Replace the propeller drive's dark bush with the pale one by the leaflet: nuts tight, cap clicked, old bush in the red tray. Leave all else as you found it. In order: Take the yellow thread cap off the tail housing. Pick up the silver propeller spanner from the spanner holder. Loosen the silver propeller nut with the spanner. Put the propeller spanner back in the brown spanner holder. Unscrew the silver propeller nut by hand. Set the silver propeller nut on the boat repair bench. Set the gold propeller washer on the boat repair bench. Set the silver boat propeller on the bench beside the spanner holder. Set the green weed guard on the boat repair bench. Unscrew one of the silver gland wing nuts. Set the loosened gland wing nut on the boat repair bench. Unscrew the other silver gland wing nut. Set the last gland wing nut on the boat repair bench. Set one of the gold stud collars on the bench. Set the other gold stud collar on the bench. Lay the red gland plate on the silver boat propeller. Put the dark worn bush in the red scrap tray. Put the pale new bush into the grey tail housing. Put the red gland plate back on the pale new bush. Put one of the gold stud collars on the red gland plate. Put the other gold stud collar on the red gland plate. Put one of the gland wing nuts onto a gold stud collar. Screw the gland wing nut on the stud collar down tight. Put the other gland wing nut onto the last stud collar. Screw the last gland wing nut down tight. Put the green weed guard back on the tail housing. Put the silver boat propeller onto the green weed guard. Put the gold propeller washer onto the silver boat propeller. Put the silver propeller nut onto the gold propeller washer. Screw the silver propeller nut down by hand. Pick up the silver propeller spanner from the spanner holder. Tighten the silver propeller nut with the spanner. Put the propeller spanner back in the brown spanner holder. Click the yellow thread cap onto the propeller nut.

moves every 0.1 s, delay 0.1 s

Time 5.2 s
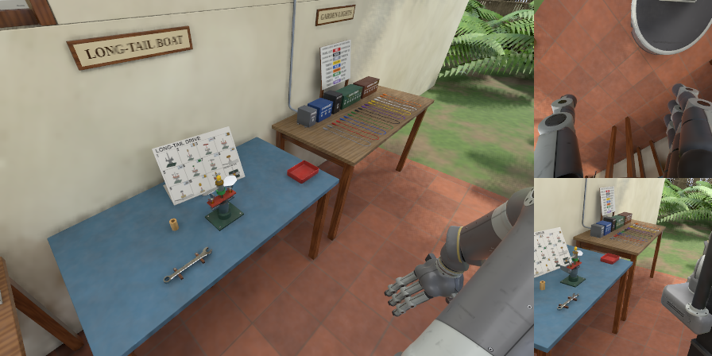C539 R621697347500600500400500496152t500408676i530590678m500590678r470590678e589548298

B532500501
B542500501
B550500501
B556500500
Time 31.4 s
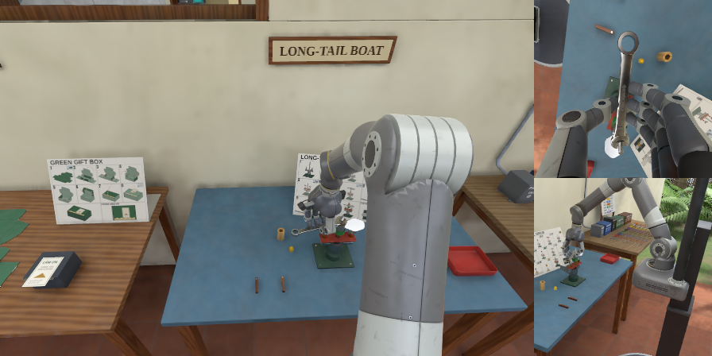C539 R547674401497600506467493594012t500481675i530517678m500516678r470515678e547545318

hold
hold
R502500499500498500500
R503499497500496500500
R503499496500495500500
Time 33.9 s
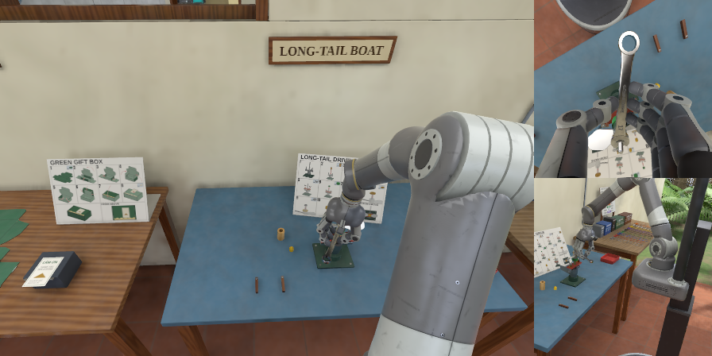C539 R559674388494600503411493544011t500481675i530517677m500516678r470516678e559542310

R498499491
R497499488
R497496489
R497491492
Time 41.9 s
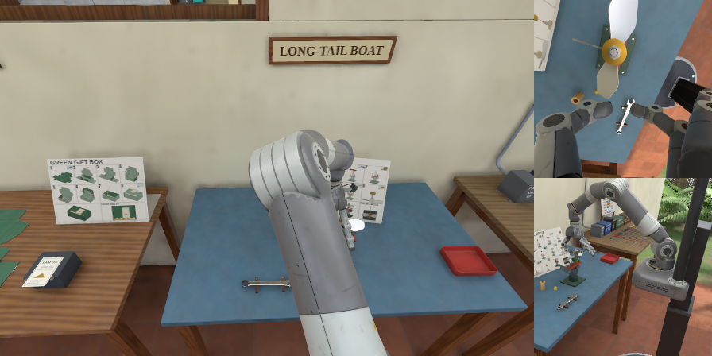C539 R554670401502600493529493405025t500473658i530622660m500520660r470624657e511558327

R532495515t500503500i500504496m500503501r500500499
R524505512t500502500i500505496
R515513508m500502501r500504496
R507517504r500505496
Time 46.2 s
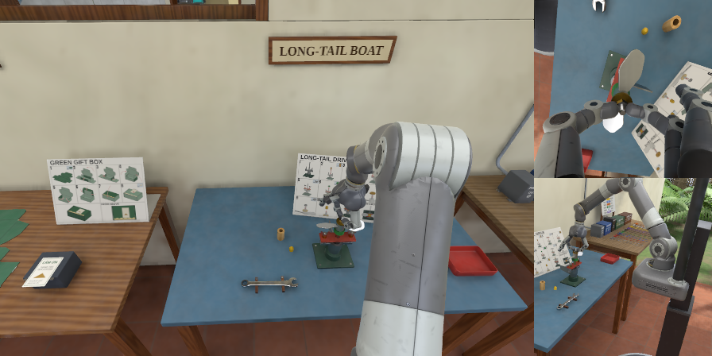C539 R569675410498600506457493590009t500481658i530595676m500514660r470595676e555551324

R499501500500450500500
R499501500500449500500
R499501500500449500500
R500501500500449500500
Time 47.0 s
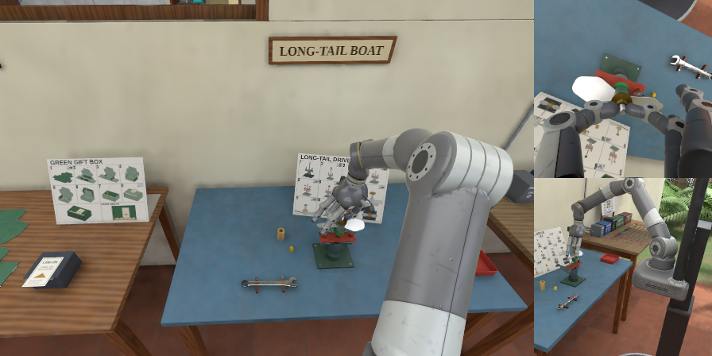C539 R569675409494600498406493467009t500481658i530595676m500514660r470595676e570557325

hold
hold
R500501500499502500500t500503499m500495498
Rt500501500m500499500
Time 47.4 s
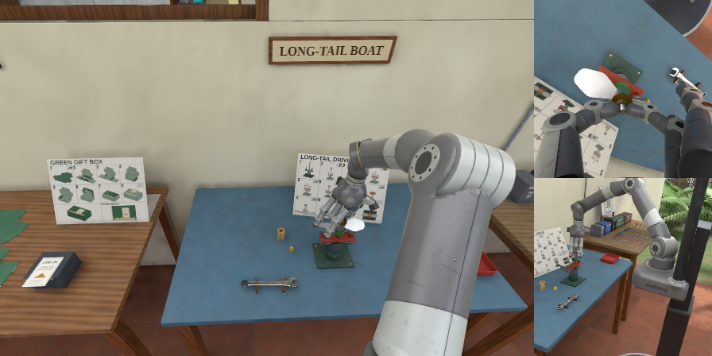C539 R569675409494600497415493448009t500481658i530595676m500514660r470595676e571557325

R500501500500503500500t500499500m500501500
R500501500500507500500t500497500m500503500
R499501500500524500500t500495500m500504500
R499500501500542500500m500505500
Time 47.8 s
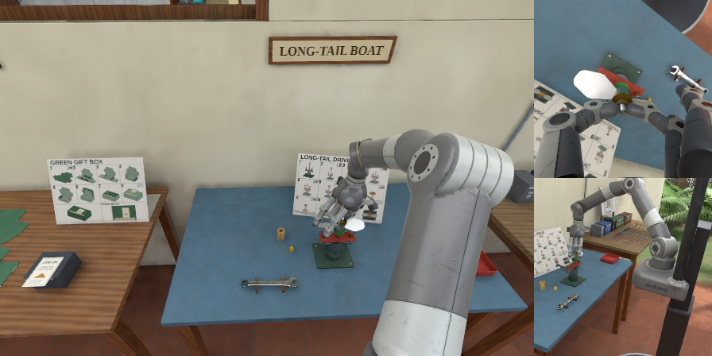C539 R569675409494600497412493453011t500481658i530595676m500515660r470595676e570557326

R500499500500550500500i500502499m500504500r500502499
R500499500500551500500t500499500i500508496r500509496
R501500500500551500500t500501500i500515492r500519490
R501500501500551500500i500522487r500520488
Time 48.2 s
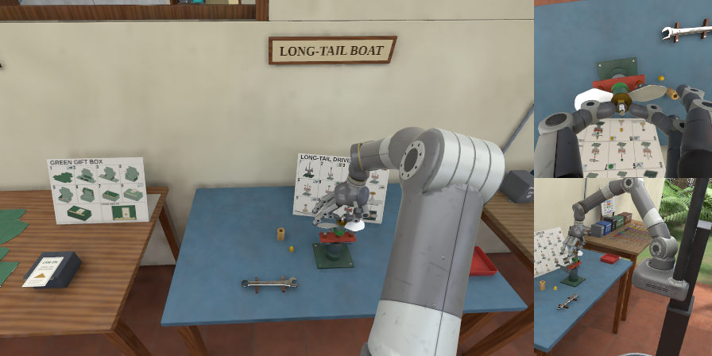C539 R569675409493600501403493522020t500477658i530597675m500520660r470597675e565555325

R500500500500551500500i500518488r500516489
R500499500500551500500i500514490r500511491
R500499500500551500500i500508494r500509493
R500500499500550500500i500505496r500506495
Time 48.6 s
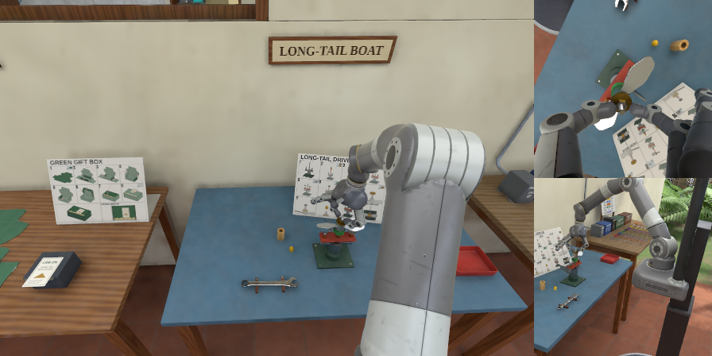C539 R569675410496600506448493585019t500478658i530619661m500520661r470618662e557552324

R500500500500550499500i500502498r500504497
R500500500500551499500
R500500500500551500500i500503497r500502498
R500500500500551500500
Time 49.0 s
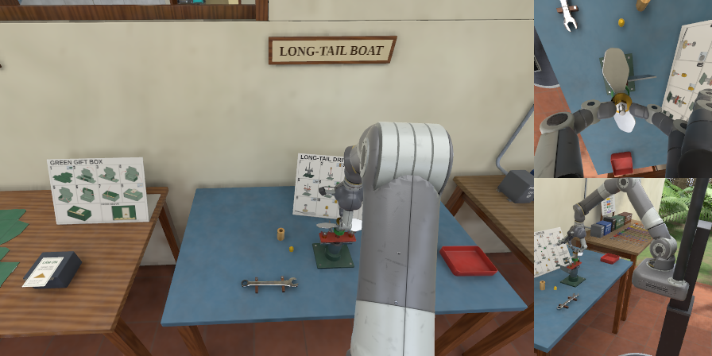C539 R569675410501600507523493597019t500478658i530621660m500520661r470623659e548551326

R501500500500552500500
R500500499500553500500
R500500500500553499500
R500500500500554499500r500503497
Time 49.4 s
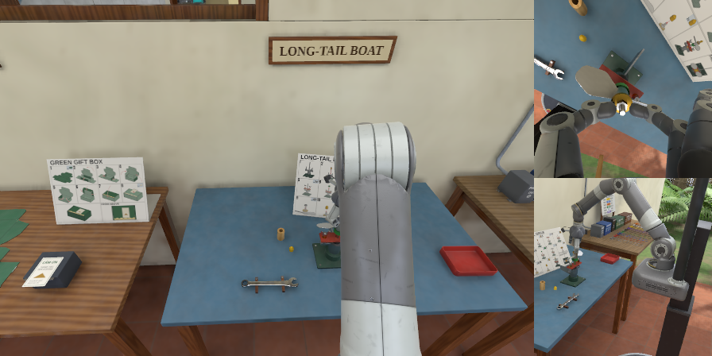C539 R570675409505600504586494550019t500478658i530622659m500520661r470623659e538553328

R500501499500555500500
R500500500500555500500
R500500500500555500500
R499500500500556500500
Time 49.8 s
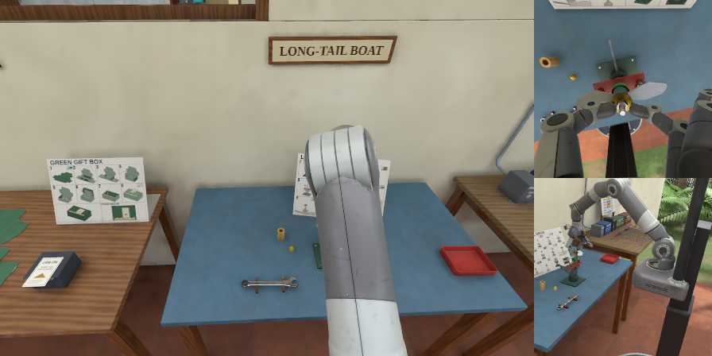C539 R570675409506600498595493469019t500478658i530622659m500520661r470622659e529558332

R499501499499555500500
R500501500499555500500
R500500500500555500500
R500500500500540500500
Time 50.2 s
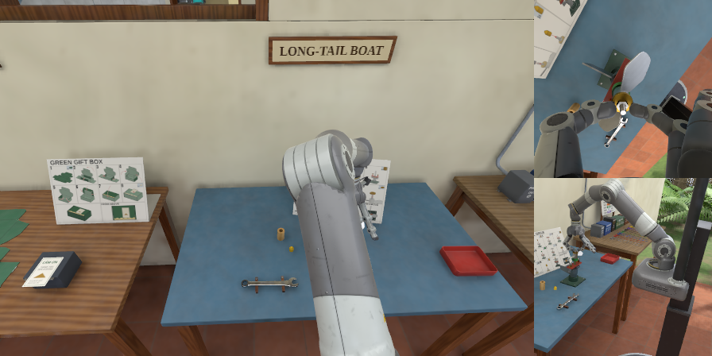C539 R569675409502600493538493408019t500478658i530622659m500520661r470622659e522565336

R500500500500518500500
R500500500
hold
Rt500501500i500502498m500499500r500502498
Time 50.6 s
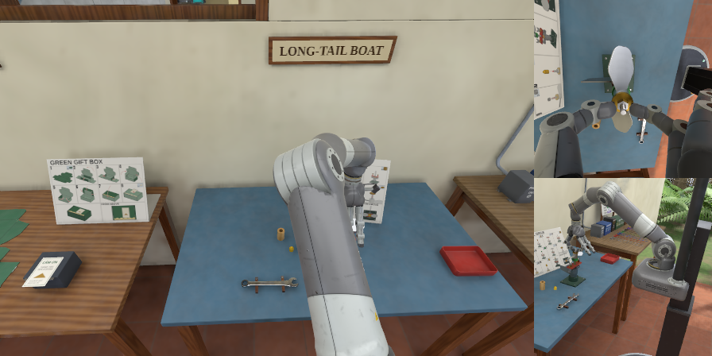C539 R569675409500600493501493400019t500478658i530622659m500520661r470622659e519568338

Rt500505500m500494500
hold
Rt500505500m500494500
Rt500504500m500494500
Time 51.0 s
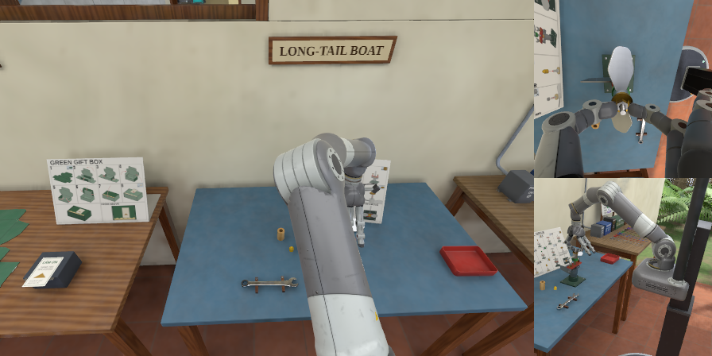C539 R569675409500600493502493400014t500480658i530622660m500517661r470622660e519568338

Rt500499499m500498498
Rt500501498i500501499m500495497r500501499
Ri500498501m500495496r500498501
Rt500503498i500497503m500494497r500497503
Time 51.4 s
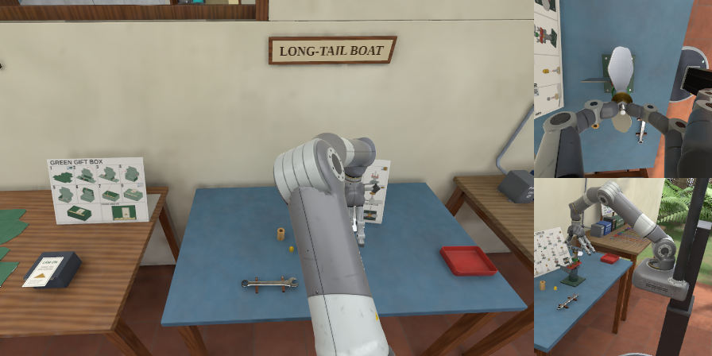C539 R569675409500600493502493400010t500481658i530621660m500514660r470621660e519568338

R500500500500485500500t500504498i500496503r500496503
R500500500500461500500i500497503m500493497r500497503
R501500500500447500500t500505498i500495504m500492497r500495504
R501500501500444500500i500493505m500492496r500493505
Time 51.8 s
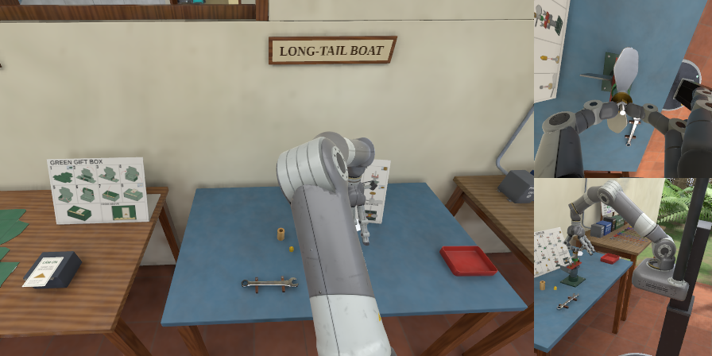C539 R569675409502600493529493405010t500481658i530616665m500514660r470616665e521565337

R500500501500444500500
R500500501500443500500
R500500501500443500500i500497502r500497502
R500501501500444500500i500497502r500496502
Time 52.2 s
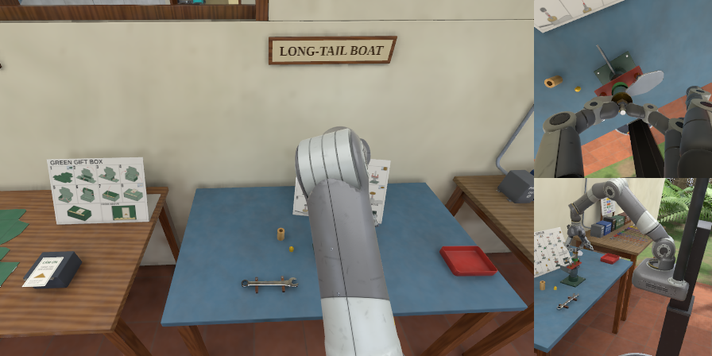C539 R570675409507600497592493461010t500481658i530609670m500514660r470609670e528559333

R500501501500445501500
R500500501500446501500
R499500501500447500500r500496502
R499501501500448500500r500495503
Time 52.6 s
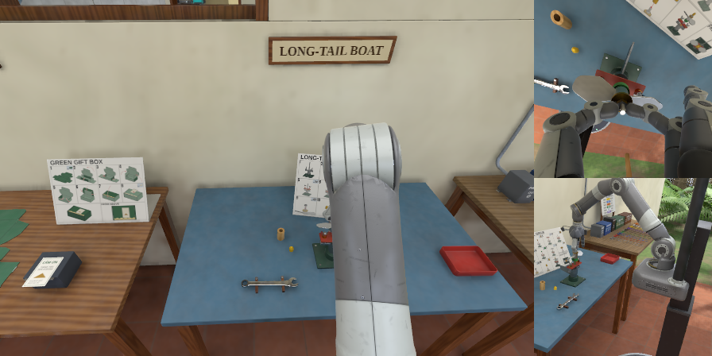C539 R570675409506600503590493544009t500481658i530606671m500514660r470605672e537554329

R499501501500448500500
R499501501500449501500r500496502
R499501501500449501500
R499501501500449500500
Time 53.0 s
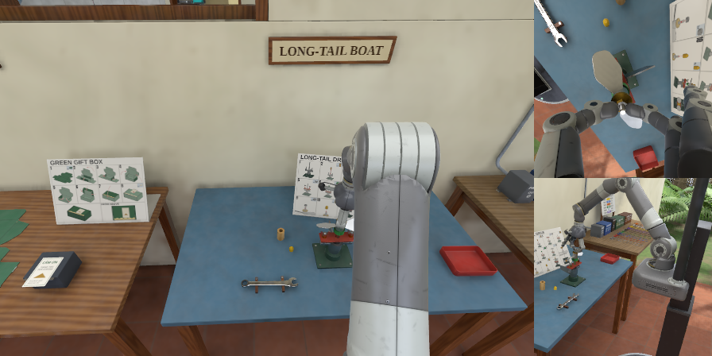C539 R570675410502600507530493595009t500481658i530606671m500514660r470600674e547551326

R498501500500449500500r500498500
R498501500500449500500
R499501500500449500500r500497501
R499501500499449500500
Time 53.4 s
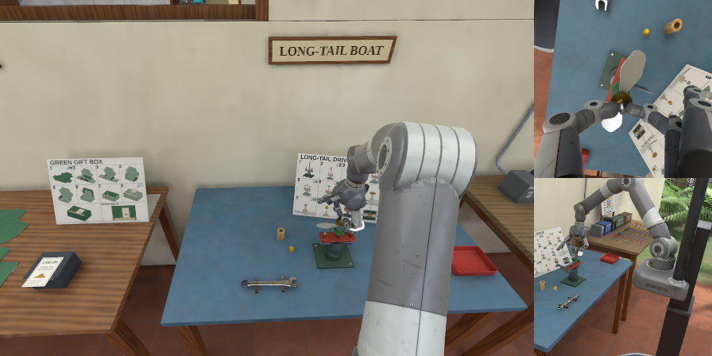C539 R569675410497600507453493588009t500481658i530606671m500514660r470597675e556551324

R499501500499449501500
R499501499500449501500
R499501499500449500500
R499501499500449500500
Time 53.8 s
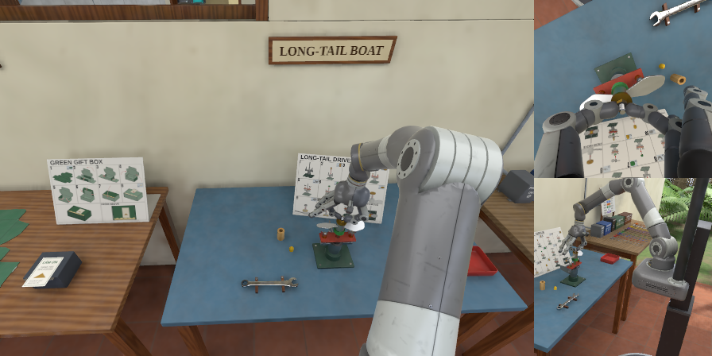C539 R569675410493600502404493529009t500481658i530606671m500514660r470595676e565554324

R499501499500449500500
R500501499500454500500
R500501500499473500500
hold
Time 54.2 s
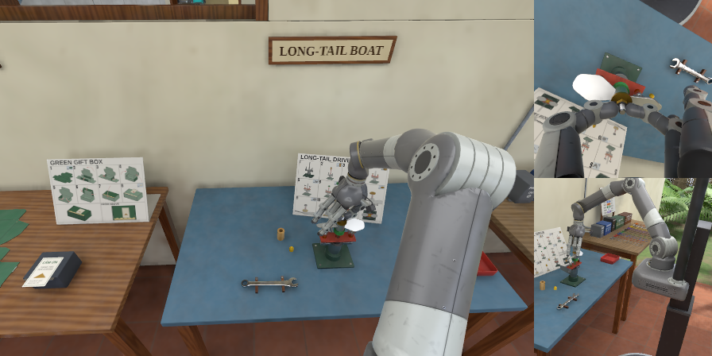C539 R569675409494600497411493455009t500481658i530606671m500514660r470595676e571557325

hold
Rm500493496
R500501500500501500500t500502499m500496499
R500501500500502500500t500499500m500500501
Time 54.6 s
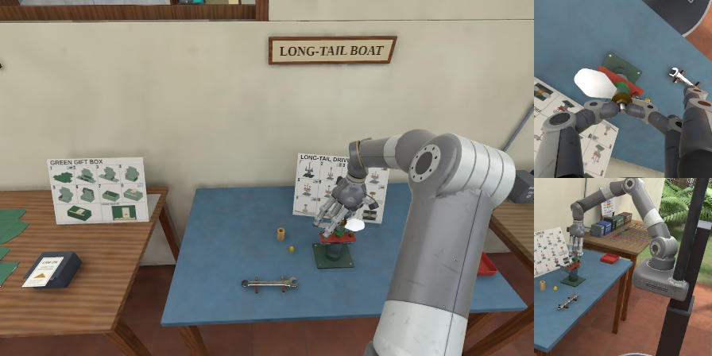C539 R569675409494600496415493448009t500481658i530606671m500514660r470595676e571558326

R500501500500503500500t500498500m500502500
R500501500500507500500t500497500m500503500
R500501500500524500500t500495500m500505500
R500500500500542500500
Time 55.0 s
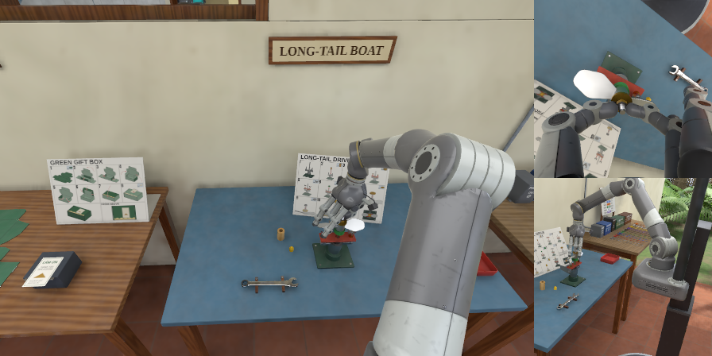C539 R569675409494600497412493454012t500480658i530606671m500515660r470595676e571557325

R500499500500550500500t500499500i500509494m500504500r500514492
R500499500500551500500i500510493r500517491
R500500500500551500500i500509493r500517490
R500499501500551500500i500506495r500515490
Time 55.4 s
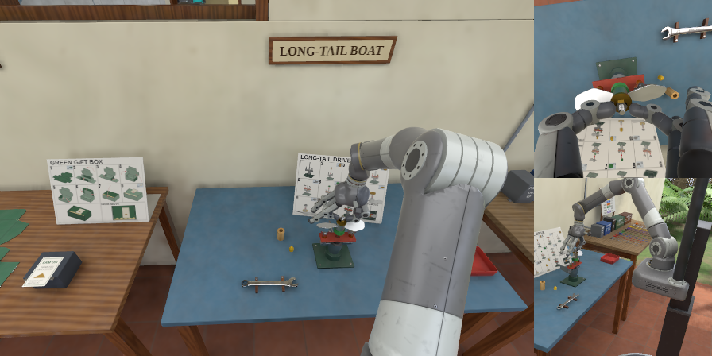C539 R569675409493600501403493522020t500477658i530612667m500520660r470605671e566555325

R500500500500551500500i500505496r500513490
R500500500500550500500i500507494r500511492
R500500500500550500500
R501500500500551500500r500503497
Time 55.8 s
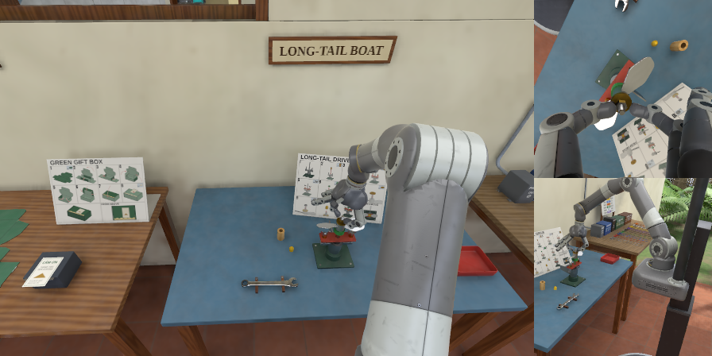C539 R569675410496600506447493585020t500477658i530615665m500520660r470621660e558552324

R501499500500551499500i500506496
R500499500500550499500
R499500500500551500500i500505496
R500501499500551500500i500507494
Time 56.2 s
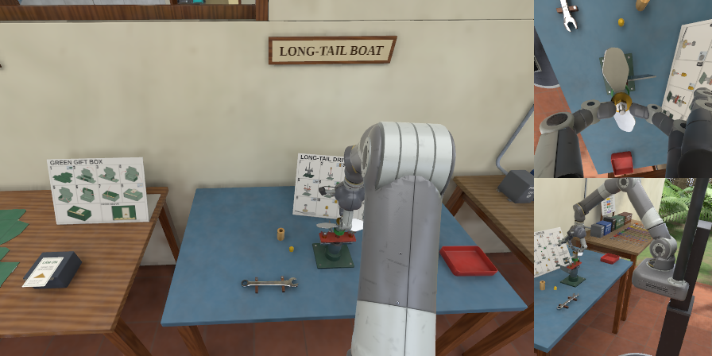C539 R569675410502600507523493597020t500477658i530618663m500520660r470624657e548551325

R501500500500552500500
R500500500500553500500i500503497
R500500500500553500500
R500500499500554500500
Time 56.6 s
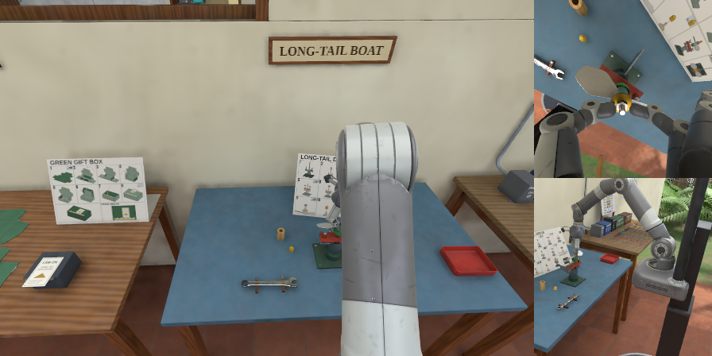C539 R570675410505600504586493550020t500477658i530624658m500520660r470624657e539553328

R500500499499555499500i500503497
R499500500499555499500
R499501500500555500500
R500500500500556500500
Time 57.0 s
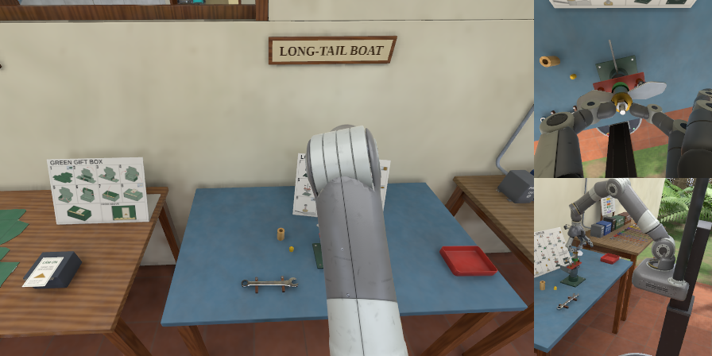C539 R570675409506600498595493469020t500477658i530622660m500520660r470624657e530558332

R501500499500556500500i500504496
R500501500500555500500
R499501500500555500500
R500500500500541500500i500504496
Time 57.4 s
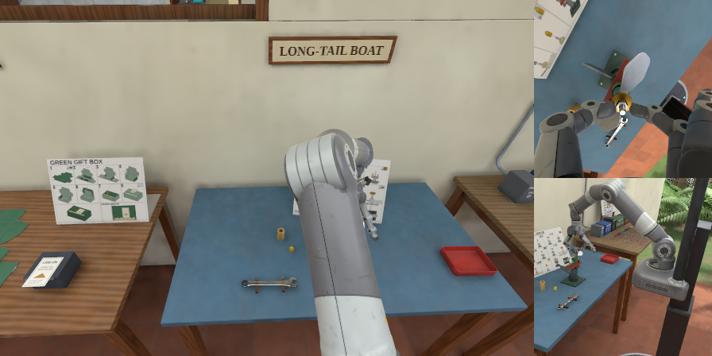C539 R569675409502600494538493408020t500477658i530622659m500520660r470624657e523564336

R500500500500517500500
R500500500500503500500
hold
Rt500501500i500503497m500499500
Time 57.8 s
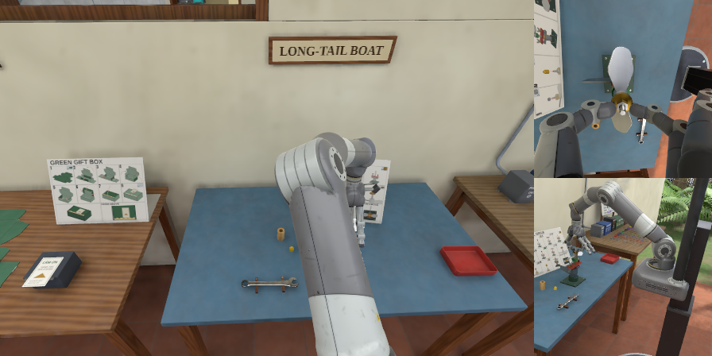C539 R569675409500600493501493400020t500477658i530622660m500520660r470624657e520567337

Rt500505500m500494500
hold
Rt500505500m500494500
Rt500504500m500494500
Rt500500499i500503497m500497498r500500501
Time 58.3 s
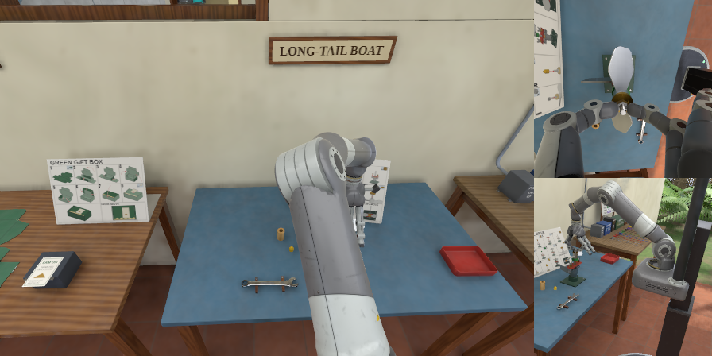C539 R569675409500600493502493400012t500481658i530621660m500516661r470624657e520567337

Rt500501498i500501499m500495496r500497503
R500501500500485500500i500499501m500495496r500494505
R500501500500461500500t500503499i500497502m500494498r500493506
R501500500500447500500t500503499i500497502m500494498r500492506
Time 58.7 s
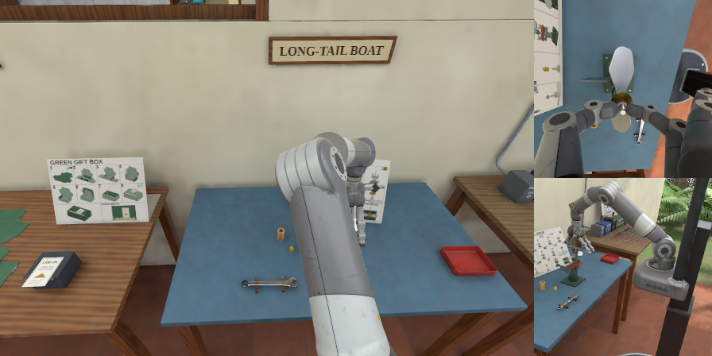C539 R569675409501600493511493401010t500481657i530619662m500515660r470622659e521566337

R501500500500444500500t500504499i500496503m500493498r500492506
R500500501500443499500t500504498i500492506m500492497r500492506
R500501501500443500500t500505498m500492496r500492505
R500501501500444500500i500492505r500492505
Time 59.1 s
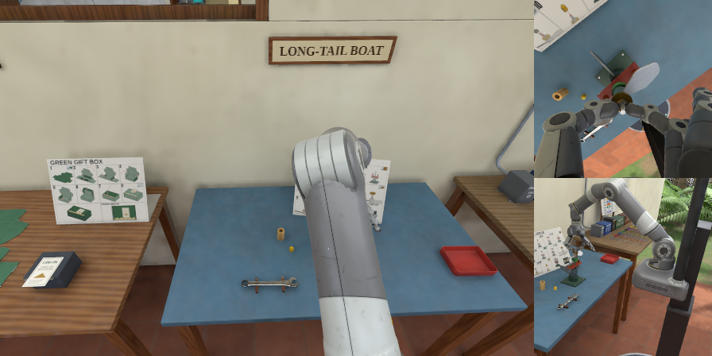C539 R570675409505600496574493433010t500481658i530616664m500514660r470614665e527560333

R500501501500444500500i500494504r500492505
R500501501500444500500i500494503r500492505
R500501501500446500500i500494504r500492505
R500501501500447500500
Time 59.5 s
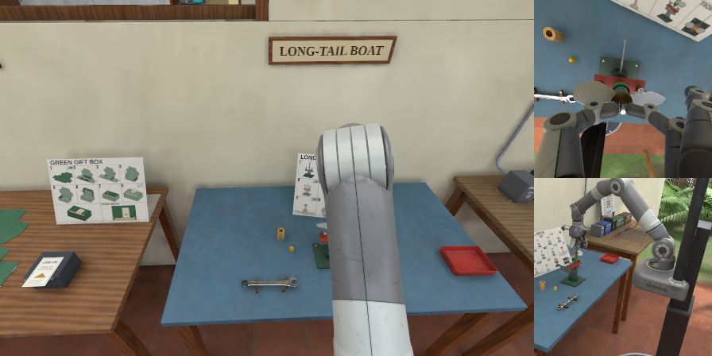C539 R570675409507600502597493525010t500482658i530606671m500514660r470604672e535554329

R499501501500448500500i500495502r500496502
R499501501500449500500i500499500
R499501501500449501500
R499501501500449501500i500497501r500498500
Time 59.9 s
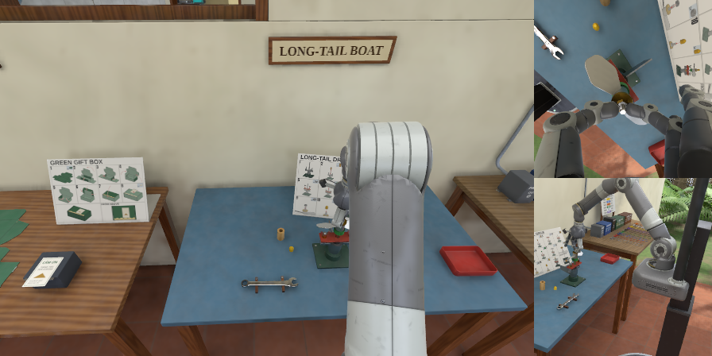C539 R569675410504600506548492587010t500482658i530600674m500514660r470598675e544551326

R499501501500449500500
R499501501500449500500i500495502r500498501
R499501500499449500500
R499501500500449500500
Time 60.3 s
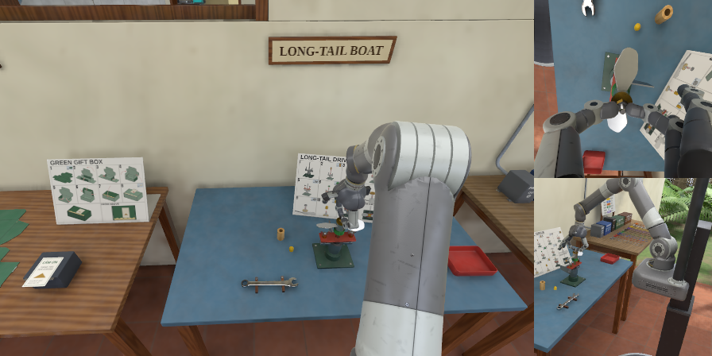C539 R569674410498600507472493596009t500481658i530597675m500514660r470595676e555551324

R499501500500449500500
R499501500500449500500i500498501
R499501500499450501500
R499501500499449500500
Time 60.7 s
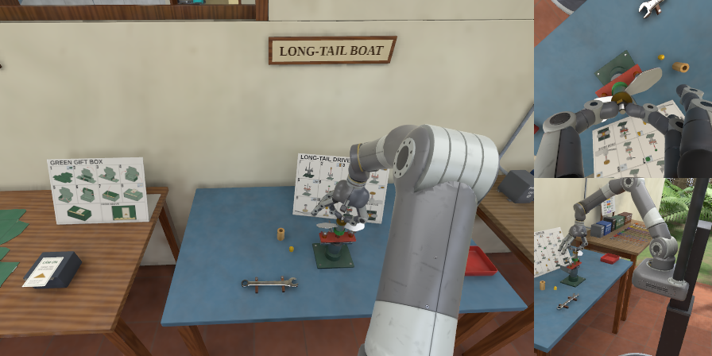C539 R569674410494600504412493547009t500481658i530596676m500514660r470595676e563553324

R499501499500449500500
R499501499500449500500
R500501499500454500500
R500501500500473501500
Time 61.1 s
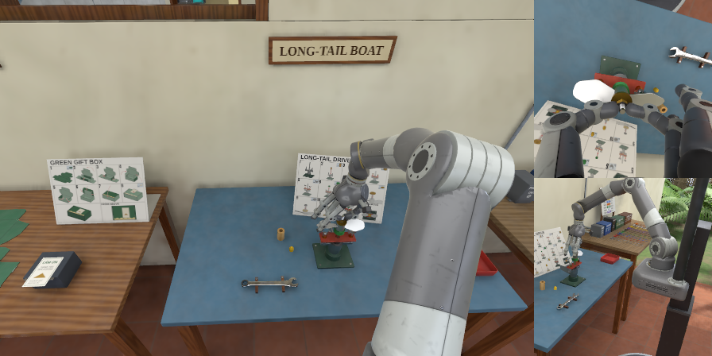C539 R569674409494600498405494470009t500481658i530595676m500514660r470595677e570556325

hold
hold
Rt500505497
Rt500502499m500496499
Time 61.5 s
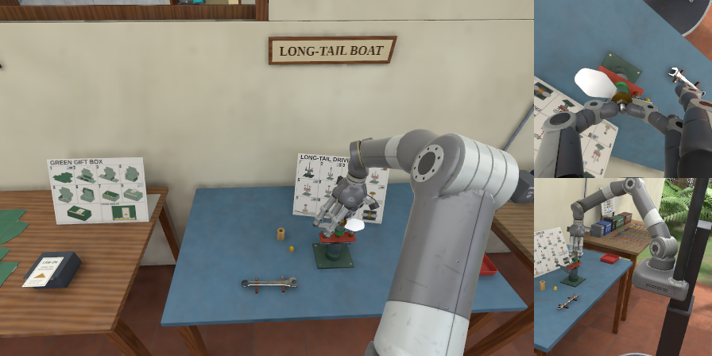C539 R569674409494600497415493448009t500481658i530594676m500514660r470595677e572558325

R499501500500502500500t500499500m500501500
R499501500500503500500t500498500m500502500
R500501500499507500500t500497500m500504500
R500501500499524500500t500496500m500505500
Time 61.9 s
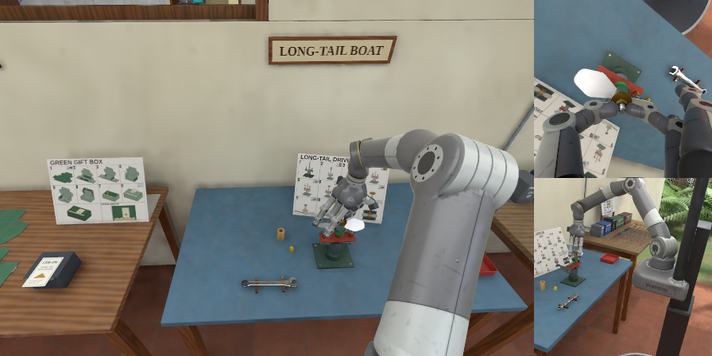C539 R569674409493600497413493450011t500481658i530594676m500514660r470595677e571557325

R500500500500542500500t500496500
R500499500500550500500t500499500i500514493m500503500r500513493
R500499500500551499500i500517491r500517491
R500500500500551500500i500517490r500520488
